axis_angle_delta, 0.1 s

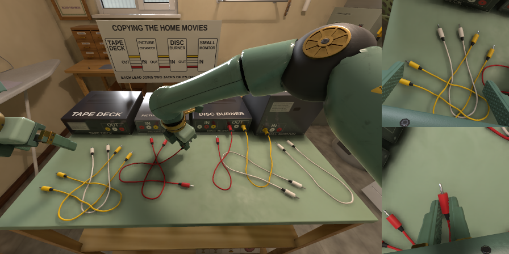R 529 23 57, 18 -18 -97, -70 -71 0, 12. L 426 366 170, 43 -1 -90, -1 -100 1, 110. Base. Head 0 41. Camera 178 0 452, 75 0 -66, 0 -100 0

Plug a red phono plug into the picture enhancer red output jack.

right position: 2.3 0.3 0.0; rotation: 0.00 -0.04 1.00 13.4; gripper: 0.0
left position: 0.0 0.0 0.0
base: 0.0 0.0 0.0
